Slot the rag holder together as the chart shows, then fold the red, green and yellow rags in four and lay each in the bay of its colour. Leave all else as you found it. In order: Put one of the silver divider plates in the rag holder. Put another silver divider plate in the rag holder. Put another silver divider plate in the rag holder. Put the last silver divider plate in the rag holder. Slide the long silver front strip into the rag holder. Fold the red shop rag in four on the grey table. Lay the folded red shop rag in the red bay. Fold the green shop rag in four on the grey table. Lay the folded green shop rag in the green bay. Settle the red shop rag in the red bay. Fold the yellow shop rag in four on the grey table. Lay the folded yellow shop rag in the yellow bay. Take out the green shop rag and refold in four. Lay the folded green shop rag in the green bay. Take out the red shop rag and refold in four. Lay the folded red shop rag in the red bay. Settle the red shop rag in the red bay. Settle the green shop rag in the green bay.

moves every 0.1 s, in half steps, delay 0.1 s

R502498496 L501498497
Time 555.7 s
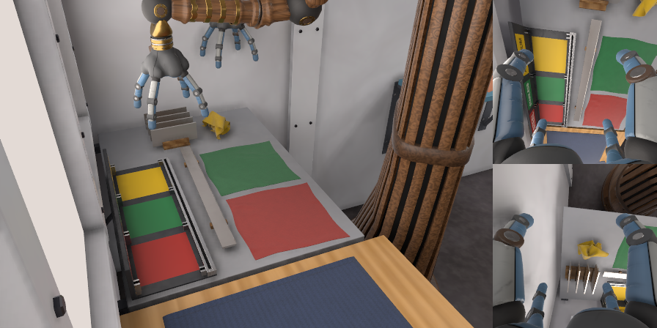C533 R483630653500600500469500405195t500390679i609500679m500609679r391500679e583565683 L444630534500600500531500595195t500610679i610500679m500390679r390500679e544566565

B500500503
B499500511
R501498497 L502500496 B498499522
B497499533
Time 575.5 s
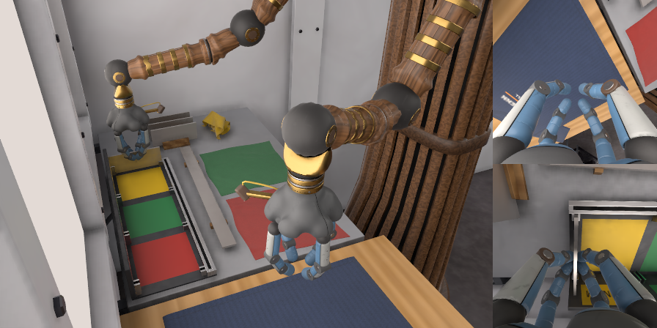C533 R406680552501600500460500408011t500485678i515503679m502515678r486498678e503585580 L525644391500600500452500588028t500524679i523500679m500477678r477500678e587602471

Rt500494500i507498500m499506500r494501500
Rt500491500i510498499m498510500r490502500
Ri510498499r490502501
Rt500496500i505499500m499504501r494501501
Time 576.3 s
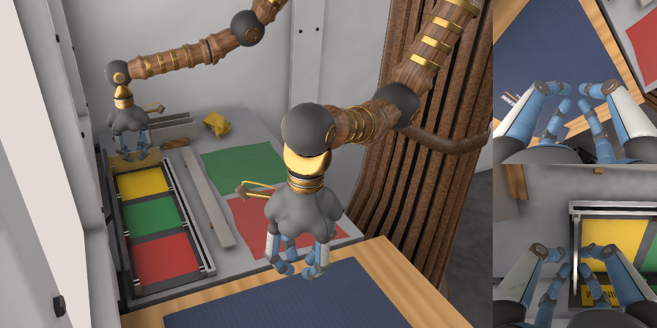C533 R406680552501600500460500408029t500476679i524500679m500524679r476500678e503585580 L525644391500600500452500588028t500524679i523500679m500477678r477500678e587602471

R504468502
R505444511
R509428520
R517440554
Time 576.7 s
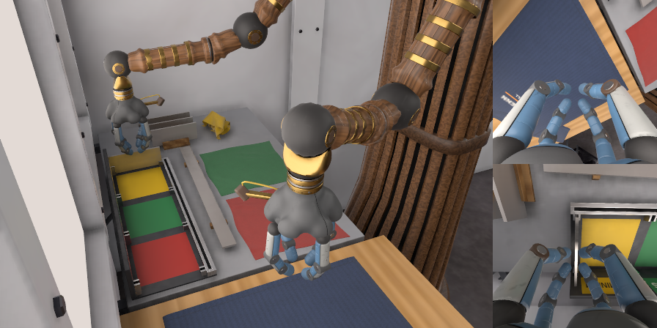C533 R406669554500600500460500408029t500476679i524500679m500524679r476500678e507588583 L525644391500600500452500588028t500524679i523500679m500477678r477500678e587602471

R527464586
R529484603
R530492608502502499500
R530496608
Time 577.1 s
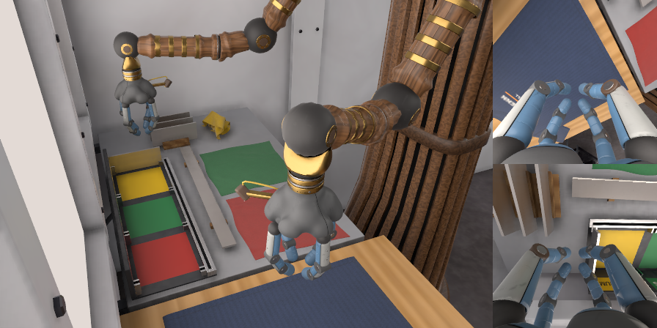C533 R412664575500600500460500408028t500476679i524500679m500524679r476500678e515595592 L525644391500600500452500588028t500524679i523500679m500477678r477500678e587602471

R532496607
R532496607500502500500
R532496607
R532496604
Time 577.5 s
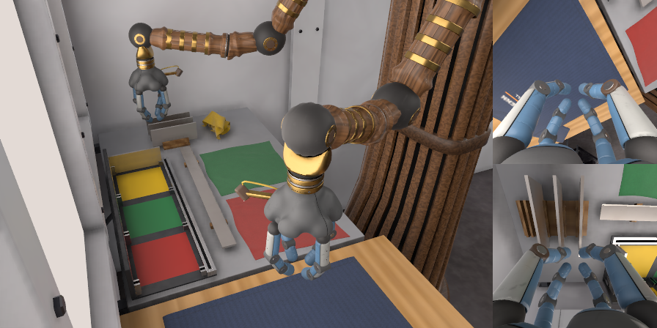C533 R418664598500600499459499409028t500476679i524500679m500524679r476500678e523599599 L525644391500600500452500588028t500524679i523500679m500477678r477500678e587602471

R530498601
R526512584503500501500
R520526564
R511530534
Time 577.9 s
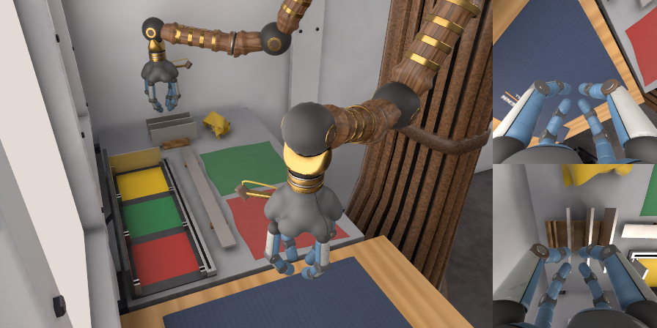C533 R423667617500600500459500409028t500476679i524500679m500524679r476500678e527601604 L525644391500600500452500588028t500524679i523500679m500477678r477500678e587602471

R505526511
R503514501
R503502498
hold
